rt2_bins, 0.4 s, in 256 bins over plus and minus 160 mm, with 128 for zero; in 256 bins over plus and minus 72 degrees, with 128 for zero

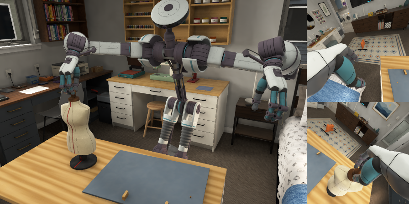R 759 -140 432, 0 0 -100, 93 37 0, 22, tips 22 35 153, 34 76 155, 9 78 154. L 503 688 431, 17 -17 -97, -73 -69 -1, 76, tips 21 -10 154, 30 -106 155, 6 -106 155. Camera 1344 821 754, -74 -57 -35, -60 80 -2

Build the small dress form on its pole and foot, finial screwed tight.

0 128 127 128 129 128 54 240 128 129 128 128 128 128 128 127 128 128 128 128 128 128 128 92 128 128 128 128 128 128 128 128 128
